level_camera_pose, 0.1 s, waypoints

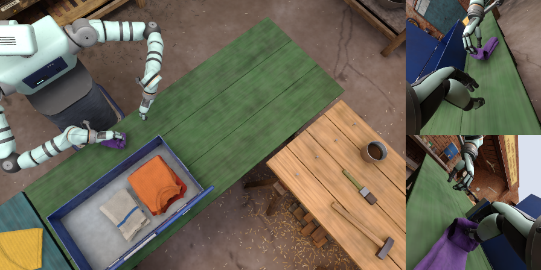R -367 1420 442, 51 86 2, 86 -51 3, 6, tips 13 31 103, 17 49 105, 4 50 104. L -245 1398 564, 0 100 -1, 34 1 94, 24, tips 13 -21 104, 18 -58 106, 3 -58 105. Base. Camera 1470, 2 95 31, 100 -2 0
R408855360551586502586449503006t500500500i500500500m500500500 L439850391500600499534501594024t500500500i500500500m500500500 B500500500

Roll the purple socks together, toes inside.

R408855360560580501580440503000t501507497i500495498m500498499 L439850391500600499534500594024
